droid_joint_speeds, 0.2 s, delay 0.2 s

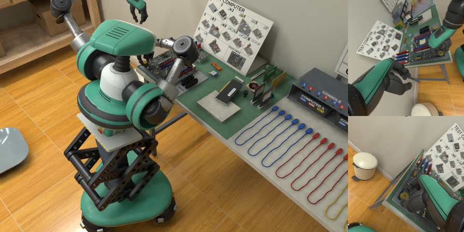R joints 132 -11 -94 104 77 -86 109, 358 201 886, 0 0 -100, 99 13 0, 8, tips 15 31 124, 15 63 126, 7 45 63, -10 42 56, -22 42 51. L joints 28 126 -7 100 158 -70 -63, 456 365 1025, 1 0 -100, -49 87 0, 13, tips 15 -33 125, 24 -61 126, 7 -61 126, -10 -41 66, -21 -39 59. Torso joints 129. Base. Camera -416 -951 1964, 44 51 -74, 76 -65 -1

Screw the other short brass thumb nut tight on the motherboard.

[0.02, -0.03, 0.00, -0.09, 0.09, -0.05, 0.08, 1.00, -0.010, -0.052, 0.015, -0.014, 0.078, 0.025, 0.000, 0.000, 0.000, 0.001, -0.005, 0.000, 0.000, 0.000, 0.000, -0.02, 0.01, 0.02, 0.00, 0.00, 0.01, 0.00, 0.86, 0.000, 0.000, 0.000, 0.000, 0.000, 0.000, 0.000, 0.000, 0.000, 0.000, 0.000, 0.000, 0.000, 0.000, 0.000, 0.000, 0.000, 0.000, 0.00]
